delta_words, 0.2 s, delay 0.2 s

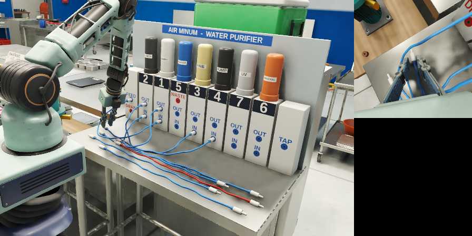R -289 520 1262, -25 91 34, 80 -1 61, 22. Base. Camera 563, 2 36 93, 100 -5 0

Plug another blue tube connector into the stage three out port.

R left 3 up 1 away 5 tipaway 0 B500500500
